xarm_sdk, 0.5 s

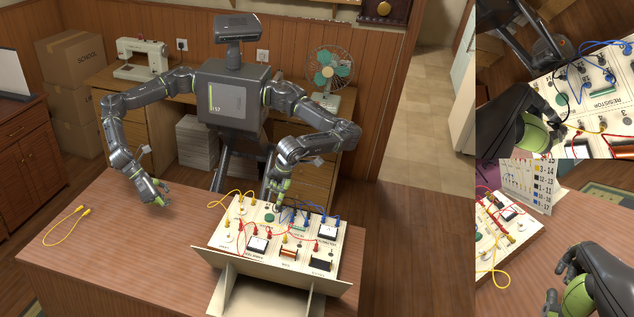R 498 -78 893, -53 50 -69, 82 51 -27, 12, tips 17 27 107, 18 66 108, 7 43 74, -10 40 66, -21 39 59. L 449 314 945, 47 -1 -88, 84 30 44, 1, tips 13 -34 124, 16 -55 126, 6 -45 62, -10 -43 56, -22 -42 51. Base. Camera 1437 487 1827, -78 -25 -58, -32 95 1
right.set_servo_cartesian([498.5, -78.5, 892.6, -158.5, -42.6, 106.9])
right.set_gripper_position(111)
right.move_thumb(17.5, 27.4, 106.7)
right.move_index(17.5, 66.3, 108.0)
right.move_middle(6.7, 43.5, 73.6)
right.move_ring(-9.8, 40.0, 65.9)
right.move_little(-21.4, 39.3, 59.5)
left.set_servo_cartesian([448.6, 314.5, 945.0, 153.4, 8.6, 105.2])
left.set_gripper_position(10)
left.move_thumb(13.3, -34.1, 124.5)
left.move_index(16.2, -55.2, 126.2)
left.move_middle(6.4, -45.2, 62.4)
left.move_ring(-10.4, -43.0, 55.7)
left.move_little(-21.9, -41.9, 50.9)
base.move(0.0, 0.0, 0.0)

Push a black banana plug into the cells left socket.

right.set_servo_cartesian([518.3, -218.2, 891.8, -164.2, -31.0, 77.3])
right.set_gripper_position(112)
right.move_thumb(17.6, 27.3, 106.7)
right.move_index(17.6, 66.3, 108.1)
right.move_middle(6.7, 43.4, 73.0)
right.move_ring(-9.9, 39.9, 65.9)
right.move_little(-20.8, 39.3, 58.8)
left.set_servo_cartesian([464.7, 380.7, 941.6, 162.2, 6.1, 144.3])
left.set_gripper_position(2)
left.move_thumb(17.5, -59.0, 114.6)
left.move_index(21.0, -29.5, 114.3)
left.move_middle(6.4, -45.2, 62.2)
left.move_ring(-10.7, -43.4, 55.5)
left.move_little(-21.5, -41.9, 50.9)
base.move(0.1, -0.1, 0.0)
